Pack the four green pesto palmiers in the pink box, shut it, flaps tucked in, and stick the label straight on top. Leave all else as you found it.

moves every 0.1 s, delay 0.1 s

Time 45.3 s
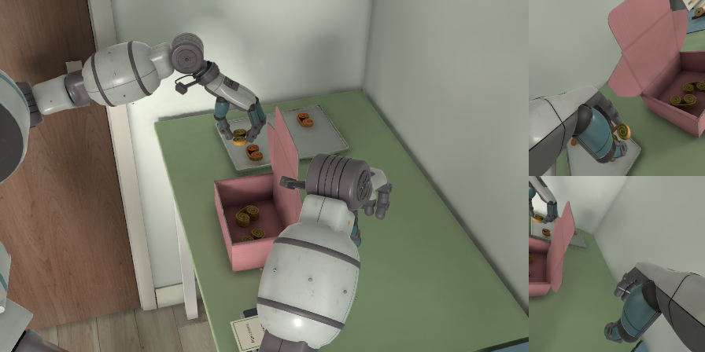C540 R551723477517598505550487586059t522517653i530597655m506596655e491732363 L488759596506600499401506512034t522471653i530416655m506418655e351732585

R490500505500482497500 L494496447499512502500
R490501505500483497500 L504498446500512502500
R490501504499483497500 L511499445500511502500
R489501504499483497500 L514500446500510502500
R489500504500483497500 L517501447500510501500e529506501
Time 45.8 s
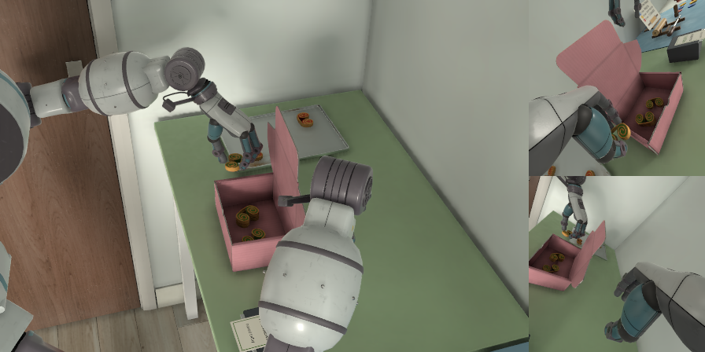C540 R545723480522597510515487598059t522518653i530597655m506597655e491731361 L485757565503600500407503536034t522471653i530416655m506418655e350732585

R489500504500482497500 L518502447500510501500e533512497
R490500504499482497500 L519503448499509501500
R490500504499483497500 L519504451500509501500
R489501505499483497500 L516504457500508500500
R489501505499482497500 L512502467500506500500
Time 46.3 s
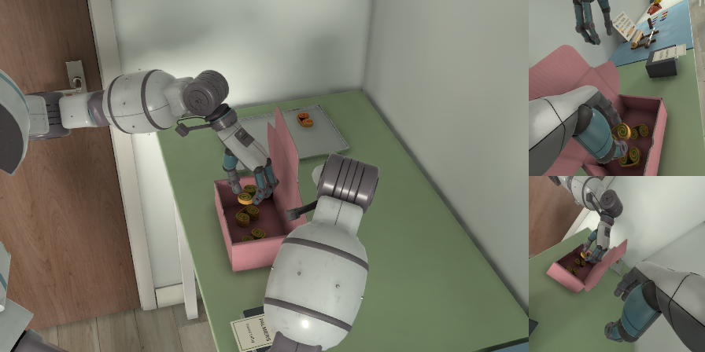C540 R539723483525596516481489597059t522518653i530597655m506597655e492729362 L494758537501600501414500552034t522471653i530416655m506418655e369737584

R489500504500482497500 L507501481499503500500
R489500504500483497500 L502500493
R488500505499483497500
R489500505499483497500
R490500504499483497500
